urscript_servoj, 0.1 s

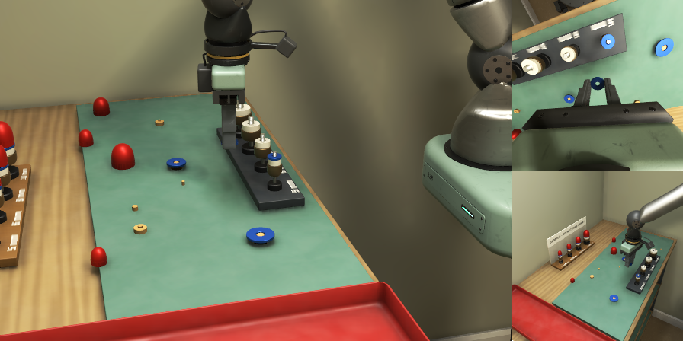R joints 38 27 49 111 -25 53 35, 503 15 966, 1 0 -100, 20 98 0, 26. Torso joints 496. Camera 738 1160 1435, -22 -89 -41, -97 24 -1
servoj([0.6566, 0.4648, 0.8560, 1.9338, -0.4372, 0.9300, 0.6144])
rq_move(196)
set_torso([0.496])

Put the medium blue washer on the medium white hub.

servoj([0.8112, 0.3679, 0.9282, 2.0538, -0.3772, 0.8957, 0.5276])
rq_move(253)
